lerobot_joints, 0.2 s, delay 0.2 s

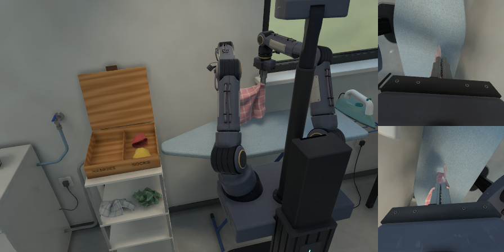R joints -18 37 -4 55 -17 93 -99, 558 -155 1157, 0 0 -100, -92 -40 0, 2. L joints -38 47 -30 54 4 89 -75, 558 47 1132, 0 -4 -100, 100 0 0, 2. Torso joints 539. Base. Camera -699 456 1745, 84 -13 -53, -19 -98 -7
{"right_j1.pos": -18.3, "right_j2.pos": 37.1, "right_j3.pos": -4.1, "right_j4.pos": 55.1, "right_j5.pos": -16.9, "right_j6.pos": 93.1, "right_j7.pos": -98.7, "right_grip.pos": 1, "left_j1.pos": -38.0, "left_j2.pos": 46.7, "left_j3.pos": -29.7, "left_j4.pos": 53.6, "left_j5.pos": 3.8, "left_j6.pos": 88.7, "left_j7.pos": -74.7, "left_grip.pos": 2, "t1.pos": 539.2, "forward.pos": 0.0, "left.pos": 0.0, "turn_left.pos": 0.0}

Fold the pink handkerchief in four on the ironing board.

{"right_j1.pos": -17.8, "right_j2.pos": 38.0, "right_j3.pos": -5.7, "right_j4.pos": 57.0, "right_j5.pos": -16.0, "right_j6.pos": 89.9, "right_j7.pos": -91.3, "right_grip.pos": 0, "left_j1.pos": -38.6, "left_j2.pos": 49.2, "left_j3.pos": -32.2, "left_j4.pos": 52.7, "left_j5.pos": 4.1, "left_j6.pos": 88.3, "left_j7.pos": -75.1, "left_grip.pos": 3, "t1.pos": 539.2, "forward.pos": -0.1, "left.pos": -0.2, "turn_left.pos": 0.0}
